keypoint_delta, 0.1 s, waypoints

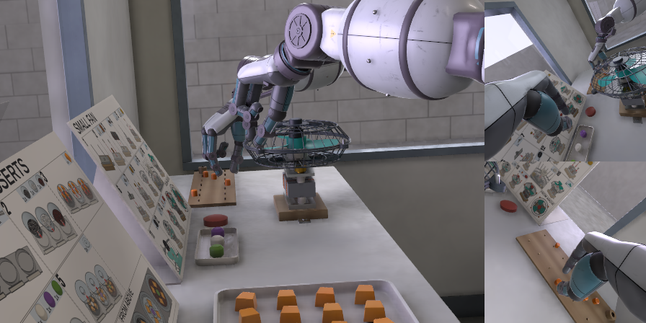R -59 332 1573, 1 100 1, -89 1 -45, 9, tips 21 37 153, 23 79 155, 9 54 93. L 13 180 1120, -22 94 27, 59 35 -73, 0, tips 21 -44 153, 24 -72 155, 8 -54 93. Base. Camera 386, -1 20 98, 100 5 0

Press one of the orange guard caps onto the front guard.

R500518500500499500500499500t500500500i500501500m500500499 L500500500500500500500500500t500500500m500500500 B500500500
